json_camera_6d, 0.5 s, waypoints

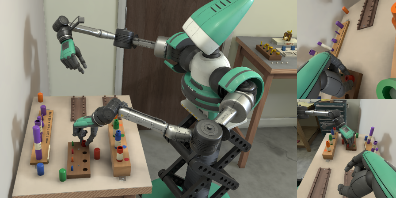R -287 -135 1459, 50 76 41, -7 51 -86, 21, tips 15 22 124, 15 72 126, 7 43 74, -10 40 66, -22 39 60. L -245 161 1274, -22 89 40, 82 39 -41, 3, tips 15 -34 124, 16 -60 125, 7 -44 72, -10 -40 64, -21 -40 57. Base. Camera 843, 9 -85 -51
{"right": {"position": [-0.287, -0.135, 1.459], "rotation": [0.866, -0.400, -0.301, -0.065, 0.506, -0.860], "gripper": 0.021, "thumb": [0.015, 0.022, 0.124], "index": [0.015, 0.072, 0.126], "middle": [0.007, 0.043, 0.074], "ring": [-0.010, 0.040, 0.066], "little": [-0.022, 0.039, 0.060]}, "left": {"position": [-0.245, 0.161, 1.274], "rotation": [0.525, -0.238, 0.817, 0.821, 0.394, -0.413], "gripper": 0.003, "thumb": [0.015, -0.034, 0.124], "index": [0.016, -0.060, 0.125], "middle": [0.007, -0.044, 0.072], "ring": [-0.010, -0.040, 0.064], "little": [-0.021, -0.040, 0.057]}, "base": [0.000, 0.000, 0.000]}

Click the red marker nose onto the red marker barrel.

{"right": {"position": [-0.286, -0.135, 1.459], "rotation": [0.866, -0.400, -0.301, -0.065, 0.505, -0.861], "gripper": 0.021, "thumb": [0.015, 0.022, 0.124], "index": [0.016, 0.073, 0.125], "middle": [0.007, 0.043, 0.074], "ring": [-0.010, 0.040, 0.065], "little": [-0.021, 0.039, 0.060]}, "left": {"position": [-0.243, 0.149, 1.267], "rotation": [0.521, -0.232, 0.821, 0.819, 0.405, -0.406], "gripper": 0.000, "thumb": [0.015, -0.036, 0.124], "index": [0.016, -0.058, 0.124], "middle": [0.007, -0.044, 0.067], "ring": [-0.010, -0.040, 0.060], "little": [-0.021, -0.040, 0.054]}, "base": [0.000, 0.000, 0.000]}
